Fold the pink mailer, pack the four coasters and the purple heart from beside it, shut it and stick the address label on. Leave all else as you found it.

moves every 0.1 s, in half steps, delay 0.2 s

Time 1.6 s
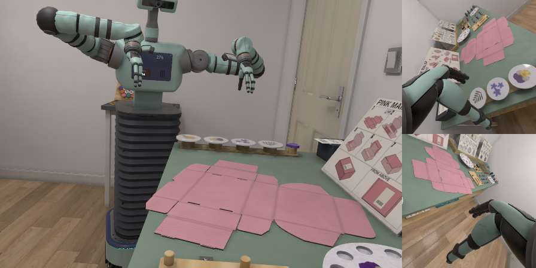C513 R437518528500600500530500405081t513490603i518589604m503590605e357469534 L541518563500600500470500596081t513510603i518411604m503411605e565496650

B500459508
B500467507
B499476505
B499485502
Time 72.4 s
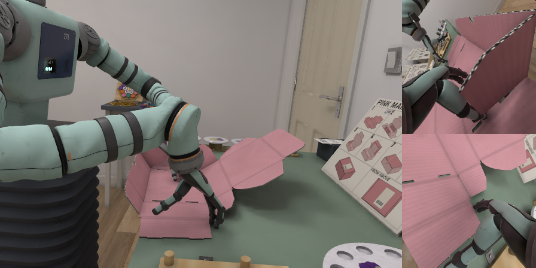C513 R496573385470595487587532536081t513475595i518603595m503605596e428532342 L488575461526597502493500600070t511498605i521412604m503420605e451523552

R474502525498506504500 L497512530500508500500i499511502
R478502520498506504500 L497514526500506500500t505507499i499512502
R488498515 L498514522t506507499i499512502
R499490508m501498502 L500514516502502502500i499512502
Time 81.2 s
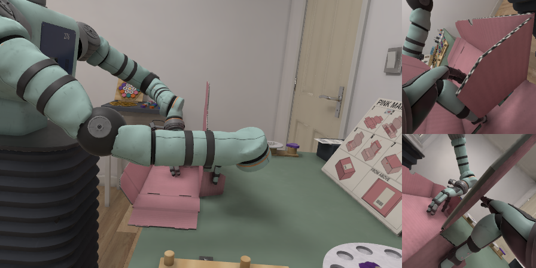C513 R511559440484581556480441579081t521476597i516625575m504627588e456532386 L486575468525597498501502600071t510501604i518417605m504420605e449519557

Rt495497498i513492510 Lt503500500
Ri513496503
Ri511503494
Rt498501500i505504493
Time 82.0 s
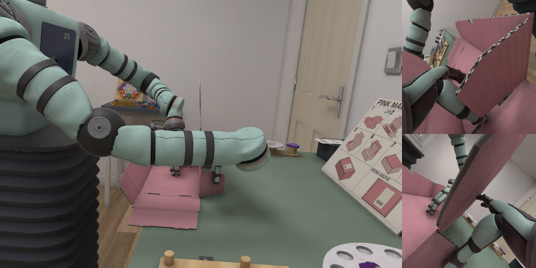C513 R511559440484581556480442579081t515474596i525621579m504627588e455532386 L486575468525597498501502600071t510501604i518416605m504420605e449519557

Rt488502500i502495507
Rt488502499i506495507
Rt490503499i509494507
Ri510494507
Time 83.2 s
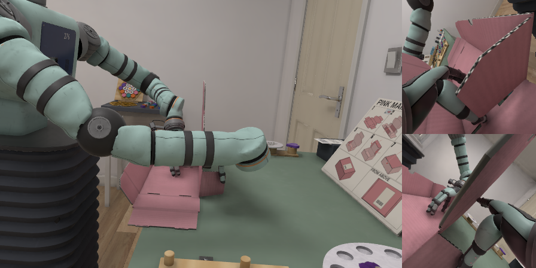C513 R511559440484581556480442579081t496476593i521619583m504627588e455532386 L486575468525597498501502600071t510501604i518416605m504420605e449519557

Rt494502499i501505493
Rt496502498i508504493
R503490486t517504506i506484515m500478513
R508466443496504500500t523499504i501471522m500474511
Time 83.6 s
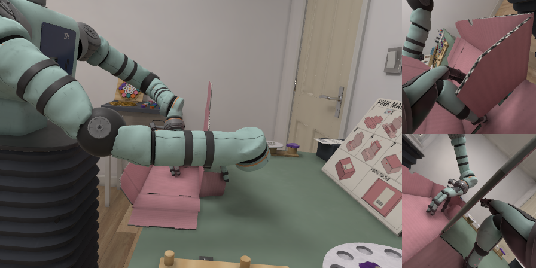C513 R511559440484581556480442579081t488479592i517623578m504627588e455532386 L486575468525597498501502600071t510501604i518416605m504420605e449519557

R512454400492510501500t526498503i498467521
R507476379484516500500t514497500i498477510
R501502373478524502500t505499500i499498500
R493512372476530503500t499500500i500508497
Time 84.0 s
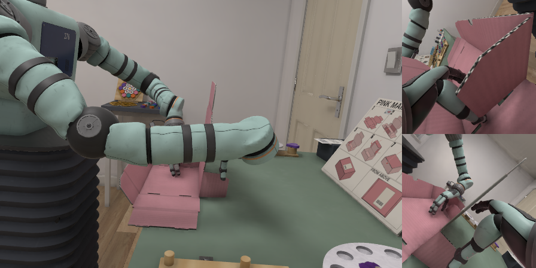C513 R514553417489586549489450586081t514478597i518589602m504601599e453530373 L486575468525597498501502600071t510501604i518416605m504420605e449519557

R477512378476534503500i500510496
R447504393480542502500
R420494424480548502500e371544423
R405484480476552504500e372540445
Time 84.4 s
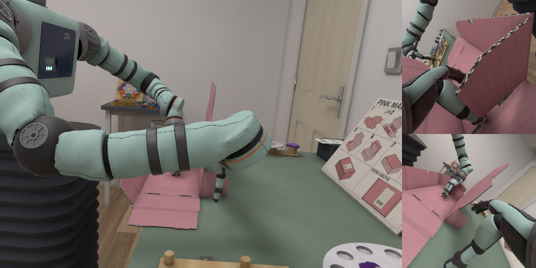C513 R508555394499593537512463592081t513479597i518599598m504601599e437535353 L486575468525597498501502600071t510501604i518417605m504420605e449519557

R403476534471552509500i500501500e396524463
R407476574469550513500e437506474
R416480597470548519500e484492484
R429490606472548523500e534484500
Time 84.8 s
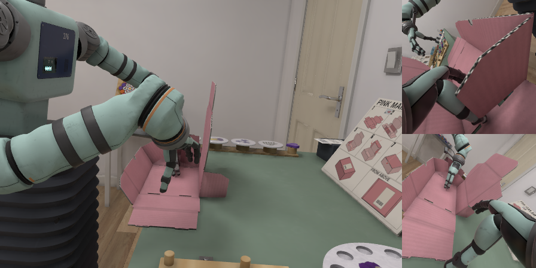C513 R487551397505599514550486586081t513478597i518600598m504601599e415540343 L486575468525597498501502600071t510502604i518417605m504420605e449520557

R439500609474550525500e579480522
R449508612477550527500e610482549
R458516615479550530500e627478575
R464520616481550532500e629468595
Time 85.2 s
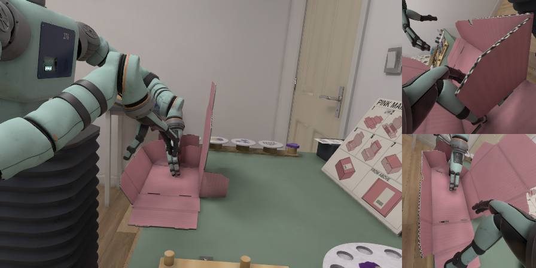C513 R472552419488599493578513561081t513478597i518600598m504601599e430537348 L486575468525597498501502600071t510501604i518417605m504420605e449520557

R470530600483544528500e598472594
R484552554492526515500e524512558
R495566515498508504500e466546520
R500562498e452550503
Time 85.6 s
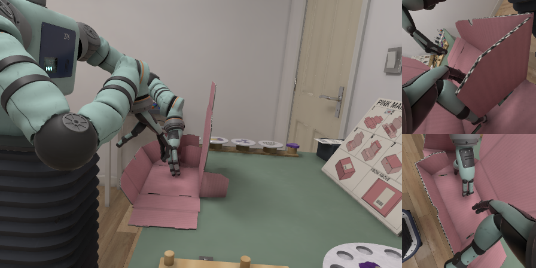C513 R465560439468594487588535532081t513478597i518600598m504601599e448533366 L486575468525597498501502600070t510501604i518416605m504420605e449519557

R504548498
R514530499
R522514498
R524504499
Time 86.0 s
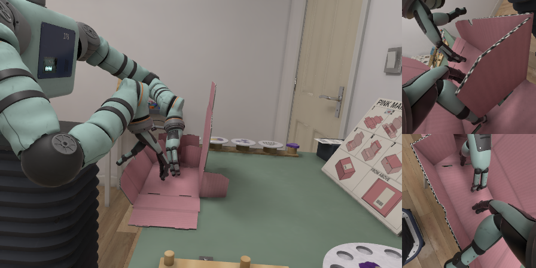C513 R466571439467594487588535532081t513478597i518600598m504601599e441541367 L486575468525597498501502600071t510501604i518416605m504420605e449519557

R522502500
R516510498
R510516499
R506516499t499502501
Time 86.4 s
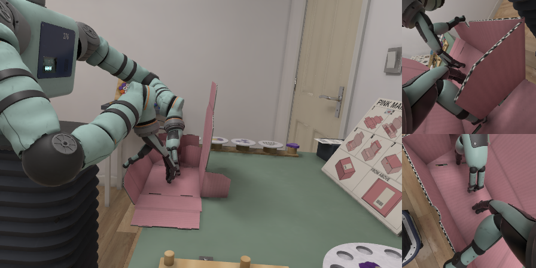C513 R470571439468594488588535532081t514477596i518600598m504601599e442540368 L486575468526597498501501600071t510502604i516417605m504420605e449519557

hold
Rt499502502
Rt499503502
R506512499t498503502
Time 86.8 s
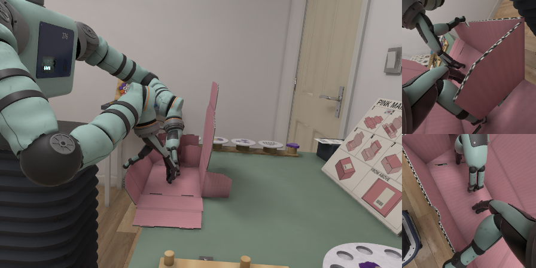C513 R469572439468594488588534532081t514476596i518600598m504601598e442540368 L486576468526597498501502600071t509502604i516417605m504420605e449520557

R506502497500498500500t497504502
R510494499500496500500t497505502
R518496500
R522500500
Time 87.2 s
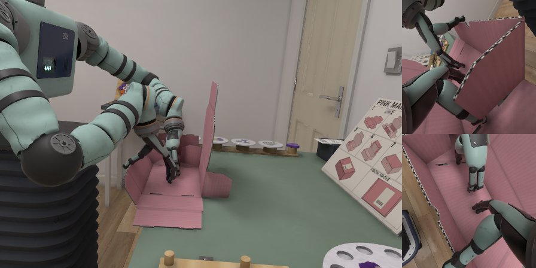C513 R471571439468594487588534534081t513477596i518600598m504601599e442540368 L486575468526597498501502600071t510502604i516417605m504420605e449520557

R520502498t497505502
R516506498
R510510499
R506514497t497505503
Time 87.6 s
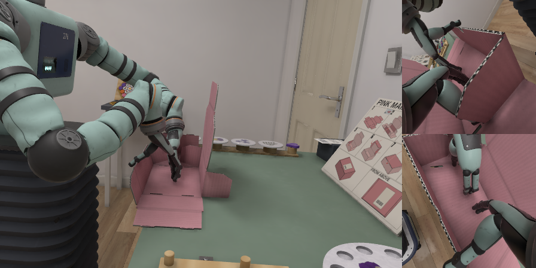C513 R474570439468594487587535534081t513478596i518600598m504601599e444539368 L486575468526597498501502600071t510502604i516417605m504420605e449520557

R504522498
R504526498
R504524498502500498500t497506503
Rt497507503
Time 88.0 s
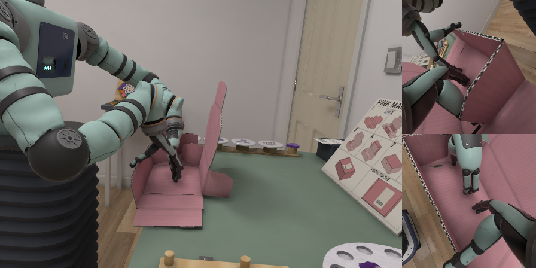C513 R473571439467594487587535534081t513477596i518600598m504601598e444539369 L486575468526596499500501600071t509502604i515417605m504420605e449519557

hold
Rt496507503
R506518495t496508503
R504502496
R506490497m500499501e496502498
R510490499
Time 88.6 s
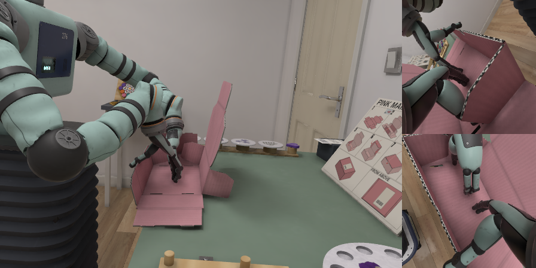C513 R473570439467593487587536534081t513478596i518600598m503601598e444539368 L486575468526596499500501600071t509502604i515417605m504420605e449520557

R510494499
R512496499
R510500499t500503502
R500510498
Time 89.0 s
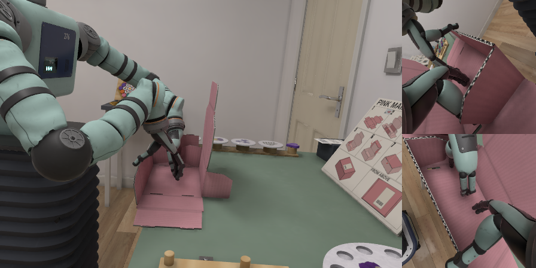C513 R475569439468594487587535534081t511481598i518600598m503600599e445538369 L487575468526597498501501600071t510502604i517417605m504420605e449519557

R490518497
R484524498t499503502
R484526498
R492516499
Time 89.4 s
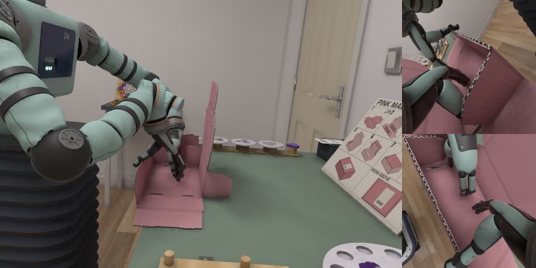C513 R474571439468594487587535534081t512480597i518600598m503600599e443540369 L487575468526597498501501600071t510502604i516417605m504420605e449519557

Rm501499501
Rt501502501
hold
Rt501502501m502498502 L502502502t502500501i501502500m500498500
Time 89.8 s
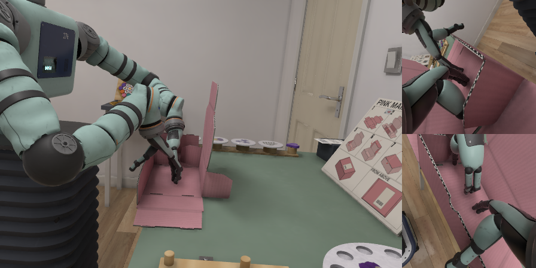C513 R473572439470595488588532534081t511479598i518600598m502602598e442540368 L486575468526597498501501600071t510502604i516417605m504420605e449519557

Rt501502501 L506462495t501508499i502494498m500491498e510486501
Rt501502501m502498502 L505416493t503519495i501484493m500483495
L496394498t502523489i501478489m500480492
L490398515507498505500t502518490m500484493
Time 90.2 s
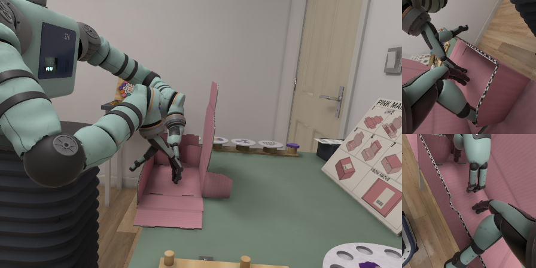C513 R473572439470595488588532534081t513479597i518600598m503600598e442541368 L487567468526597500500500600081t512509603i518411603m504412604e451515558

L489424549516494516500t500510493m500489494
L488454578525490526500i500497498
L490478594529490531500
Rt500502501 L493496601529490529500
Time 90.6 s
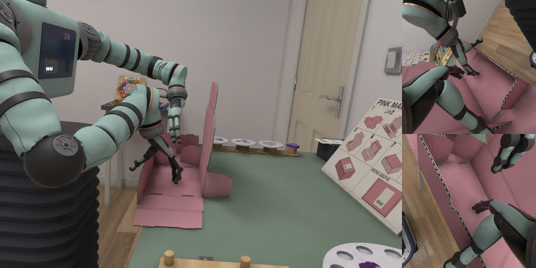C513 R473572439470595488588532534081t513479597i518600598m503601598e442541368 L484550480513598514496487599081t513527594i518395594m504395595e453499563

Rm502498502 L493508603520492522500
L494524595511496513500
L497558567
L500578538
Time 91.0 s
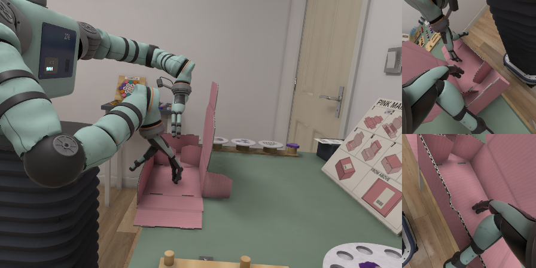C513 R473572439470595488588532534081t513479597i518600598m503601598e442541368 L482553500499597525494475597081t513527594i518395594m504394595e445492572

L502562520
L511536513
Rm502499503 L533518513
L549506509
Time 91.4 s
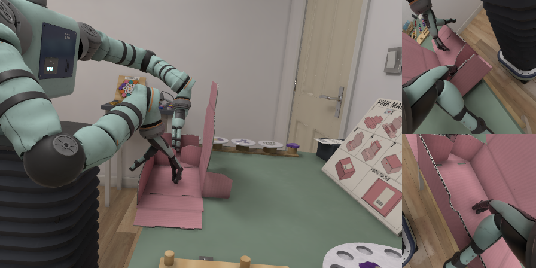C513 R473572439471595488589532534081t513479597i518600598m503601598e442541368 L484566507498597526494474596081t513527594i518395594m504394595e443498573

L552500493
Rt500501500 L537498474
Rm502499501 L506498457502500496500
L482498448501502492500
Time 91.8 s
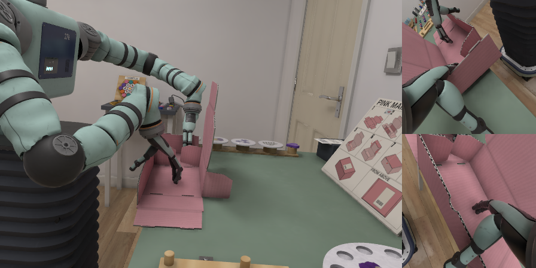C513 R474572439471595488589531534081t513479597i518600598m503600600e442541368 L493567505498596526494474596081t513527594i518395594m504394595e448501568

Rt499501500 L488496443501504486500
L504498443500504484500
L516498446500504484500
L523498455500504484500
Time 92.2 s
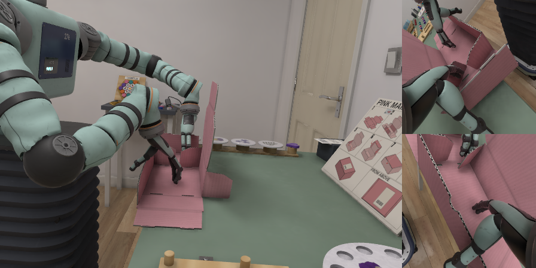C513 R473572439471595488589531534081t513479597i518600598m503601599e442541368 L493567492509596527494473596081t513527594i518395594m504395595e452503563

L525498469501504488500
Rt499500500 L520498482499502492500
L511498493m499499499
Rt498499500 L495498509500500502500
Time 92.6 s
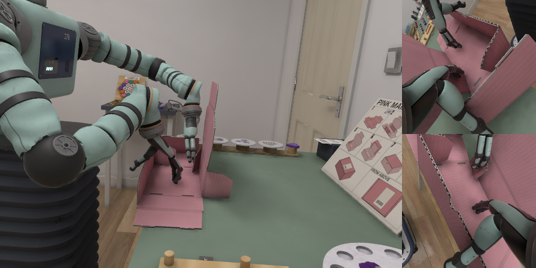C513 R473572439471595488589532534081t513479597i518600598m503601599e442541368 L498567486516595527494473596081t513527594i518395594m504395595e456505558

L470498537499496514500
L455498567498494522500
Rm502499501 L461492589499494524500
L475488585500494520500
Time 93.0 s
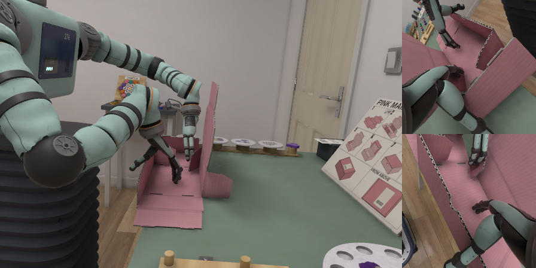C513 R473572439471595488589532534081t512478597i518600598m503601599e442541368 L491567496506596527494474596081t513527594i518395594m503394594e451503564

L487492550m500500501
hold
L500498500500500502500
hold
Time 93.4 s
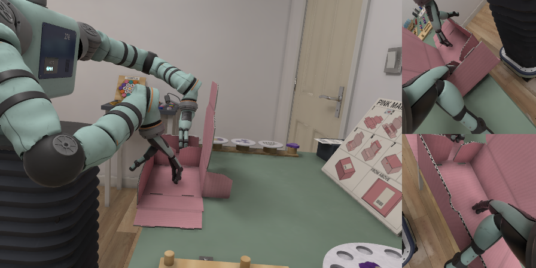C513 R473572439471595488589532534081t512478597i518600598m503601598e442541368 L488565505499596526494474596081t513527594i518395594m503394595e446499570

hold
Rt500500501m503499502
hold
L500500500
hold
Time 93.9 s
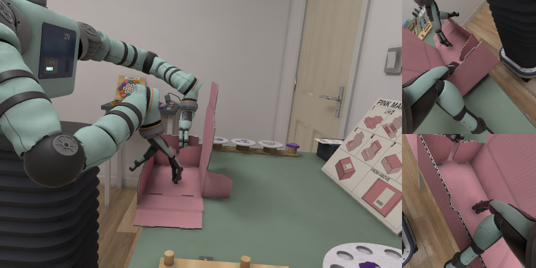C513 R473572439471595488589532534081t512478598i518600598m504601599e442541368 L489565505498596526494474596081t513527594i518395594m503394595e446499570

Rt501501500
L498498500
Rt500501499m502499501
Rt498501500 L498498500
Rt499501500 L476502497
